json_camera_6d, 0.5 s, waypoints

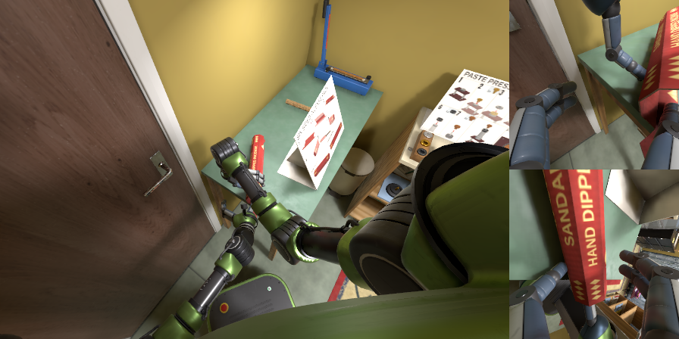R -5 62 879, 65 45 61, 76 -31 -58, 75, tips 0 -48 145, 12 44 146, -12 44 147. L -89 134 876, -47 -49 74, 88 -19 43, 119, tips 0 103 128, 12 -33 147, -12 -33 147. Base. Head -20 57. Camera 1660, 0 -54 -84
{"right": {"position": [-0.005, 0.062, 0.879], "rotation": [0.066, -0.839, 0.541, 0.757, -0.311, -0.575], "gripper": 0.075, "thumb": [0.000, -0.048, 0.145], "index": [0.012, 0.044, 0.146], "middle": [-0.012, 0.044, 0.147]}, "left": {"position": [-0.089, 0.134, 0.876], "rotation": [0.073, -0.851, -0.519, 0.881, -0.189, 0.433], "gripper": 0.119, "thumb": [0.000, 0.103, 0.128], "index": [0.012, -0.033, 0.147], "middle": [-0.012, -0.033, 0.147]}, "base": [0.000, 0.000, 0.000], "head": [-0.351, 0.999]}

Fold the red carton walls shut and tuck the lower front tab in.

{"right": {"position": [0.025, 0.062, 0.870], "rotation": [0.067, -0.839, 0.541, 0.782, -0.292, -0.550], "gripper": 0.060, "thumb": [0.000, -0.042, 0.145], "index": [0.012, 0.044, 0.146], "middle": [-0.012, 0.045, 0.147]}, "left": {"position": [-0.095, 0.143, 0.886], "rotation": [0.146, -0.867, -0.477, 0.848, -0.139, 0.511], "gripper": 0.116, "thumb": [0.000, 0.101, 0.129], "index": [0.012, -0.033, 0.147], "middle": [-0.012, -0.032, 0.147]}, "base": [0.000, 0.000, 0.000], "head": [-0.352, 0.999]}
